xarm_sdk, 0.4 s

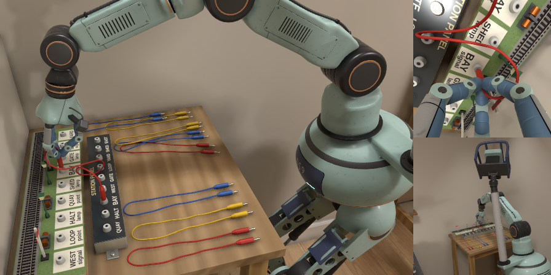R 674 -52 90, 22 0 -98, 98 0 22, 0, tips 0 -8 146, 7 3 145, -8 4 146. Base. Camera 557 744 612, -24 -80 -55, -96 29 0
arm.set_servo_cartesian([674.2, -52.4, 89.9, 167.5, 0.0, 89.9])
arm.set_gripper_position(1)
arm.move_thumb(0.0, -8.0, 145.7)
arm.move_index(6.9, 3.4, 145.5)
arm.move_middle(-7.7, 4.0, 146.0)
base.move(0.0, 0.0, 0.0)

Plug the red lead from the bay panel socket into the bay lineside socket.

arm.set_servo_cartesian([674.3, -52.5, 78.7, 167.5, 0.0, 89.9])
arm.set_gripper_position(0)
arm.move_thumb(0.0, -4.4, 144.2)
arm.move_index(1.4, 0.9, 142.9)
arm.move_middle(-1.4, 0.8, 142.6)
base.move(-0.2, 0.3, 0.0)
